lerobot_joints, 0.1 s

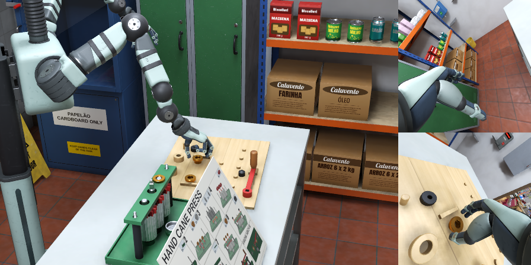R joints 122 -8 -32 117 -27 28 8, 488 -327 41, 0 0 -100, 97 -24 0, 49, tips 13 9 105, 20 70 105, 5 70 105, -8 34 55. L joints 151 54 44 119 60 0 -31, 490 276 246, 0 0 -100, -100 0 0, 81, tips 13 10 103, 18 -89 104, 3 -89 105, -11 -90 102. Torso joints 785. Base. Camera -88 -1901 1013, 31 83 -47, 93 -36 -3
{"right_j1.pos": 121.8, "right_j2.pos": -7.7, "right_j3.pos": -32.3, "right_j4.pos": 116.9, "right_j5.pos": -26.8, "right_j6.pos": 27.8, "right_j7.pos": 8.0, "right_grip.pos": 60, "right_thumb_x.pos": 12.6, "right_thumb_y.pos": 8.9, "right_thumb_z.pos": 104.6, "right_index_x.pos": 20.0, "right_index_y.pos": 69.9, "right_index_z.pos": 105.3, "right_middle_x.pos": 5.3, "right_middle_y.pos": 70.2, "right_middle_z.pos": 105.0, "right_ring_x.pos": -8.2, "right_ring_y.pos": 33.5, "right_ring_z.pos": 55.4, "left_j1.pos": 151.1, "left_j2.pos": 53.6, "left_j3.pos": 43.7, "left_j4.pos": 118.6, "left_j5.pos": 60.2, "left_j6.pos": -0.3, "left_j7.pos": -30.7, "left_grip.pos": 100, "left_thumb_x.pos": 12.6, "left_thumb_y.pos": 10.3, "left_thumb_z.pos": 103.3, "left_index_x.pos": 17.7, "left_index_y.pos": -89.0, "left_index_z.pos": 104.3, "left_middle_x.pos": 3.4, "left_middle_y.pos": -89.5, "left_middle_z.pos": 105.3, "left_ring_x.pos": -10.6, "left_ring_y.pos": -90.1, "left_ring_z.pos": 102.1, "t1.pos": 785.2, "forward.pos": 0.0, "left.pos": 0.0, "turn_left.pos": 0.0}

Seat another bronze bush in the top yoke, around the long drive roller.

{"right_j1.pos": 120.4, "right_j2.pos": -7.3, "right_j3.pos": -31.8, "right_j4.pos": 116.4, "right_j5.pos": -26.2, "right_j6.pos": 28.9, "right_j7.pos": 8.2, "right_grip.pos": 61, "right_thumb_x.pos": 12.6, "right_thumb_y.pos": 8.6, "right_thumb_z.pos": 104.6, "right_index_x.pos": 20.0, "right_index_y.pos": 69.8, "right_index_z.pos": 105.3, "right_middle_x.pos": 5.3, "right_middle_y.pos": 70.4, "right_middle_z.pos": 105.0, "right_ring_x.pos": -8.2, "right_ring_y.pos": 33.6, "right_ring_z.pos": 54.7, "left_j1.pos": 151.2, "left_j2.pos": 53.8, "left_j3.pos": 43.6, "left_j4.pos": 118.8, "left_j5.pos": 60.3, "left_j6.pos": -0.2, "left_j7.pos": -30.7, "left_grip.pos": 100, "left_thumb_x.pos": 12.6, "left_thumb_y.pos": 10.3, "left_thumb_z.pos": 103.3, "left_index_x.pos": 17.7, "left_index_y.pos": -89.0, "left_index_z.pos": 104.3, "left_middle_x.pos": 3.4, "left_middle_y.pos": -89.5, "left_middle_z.pos": 105.3, "left_ring_x.pos": -10.6, "left_ring_y.pos": -90.1, "left_ring_z.pos": 102.1, "t1.pos": 785.3, "forward.pos": 0.1, "left.pos": 0.0, "turn_left.pos": 0.0}
